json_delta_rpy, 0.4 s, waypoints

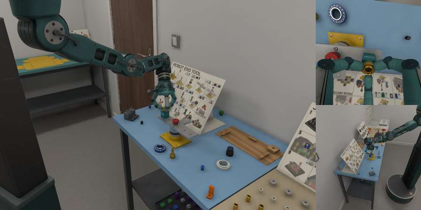R 580 -101 976, -1 -1 -100, 76 66 -1, 24, tips 0 -20 135, 18 10 136, -18 10 136. Base. Camera -353 -639 1529, 76 47 -44, 52 -85 -2

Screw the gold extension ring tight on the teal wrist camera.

{"arm": {"position": {"x": 0.4, "y": -1.0, "z": -0.1}, "grip": 0.18, "thumb": {"thumb_x": 0.0, "thumb_y": -1.5, "thumb_z": 0.1}, "index": {"index_x": 1.1, "index_y": 0.5, "index_z": 0.1}, "middle": {"middle_x": -1.1, "middle_y": 0.5, "middle_z": 0.2}}}
